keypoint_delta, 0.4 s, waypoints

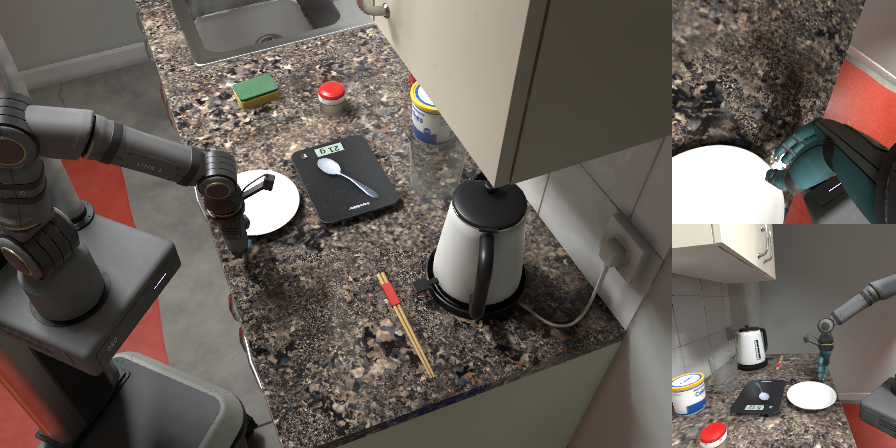R -212 1015 843, 2 74 67, -3 67 -74, 18, tips 13 24 105, 18 55 106, 3 55 105. Camera 1055, -3 76 65, 100 4 0

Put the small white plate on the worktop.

R505519522500500501500500501t500500500i500500499m500500500
